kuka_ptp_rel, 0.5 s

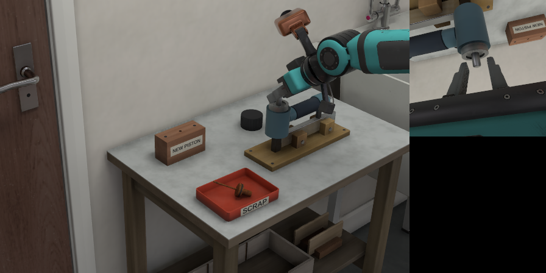R joints -10 -20 129 0 25 0, 590 97 164, 71 13 -69, -18 98 0, 34. Camera -515 994 854, 74 -46 -49, -53 -85 1

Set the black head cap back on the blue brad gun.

PTP_REL {A1 2.36, A2 7.58, A3 -13.49, A4 1.23, A5 19.46, A6 -30.78}
GRIP(74.0)
